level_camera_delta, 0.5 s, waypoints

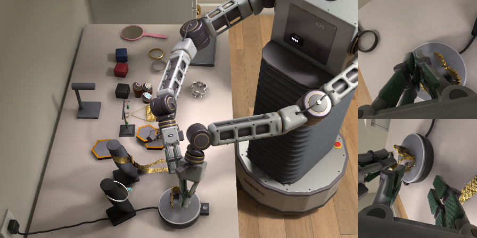R -44 1354 913, 19 58 -79, -13 82 56, 57. L -12 1338 771, -21 81 -55, -93 1 38, 4. Camera 1432, -2 76 65, 100 2 0

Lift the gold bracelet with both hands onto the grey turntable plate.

R499500500 L500501499500500500518
